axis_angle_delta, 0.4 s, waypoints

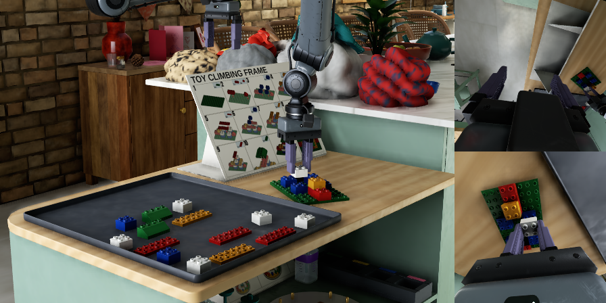R 350 -314 71, 0 0 -100, -87 49 0, 30. L 546 118 326, 0 0 -100, 0 -100 0, 94. Base. Camera -1076 -1389 540, 72 66 -24, 68 -74 0

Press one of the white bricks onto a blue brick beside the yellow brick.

right position: 0.0 -0.1 -1.6; rotation: -0.03 -0.99 -0.14 0.1; gripper: 2.1
left position: 0.0 0.0 0.0
base: 0.0 0.0 0.0
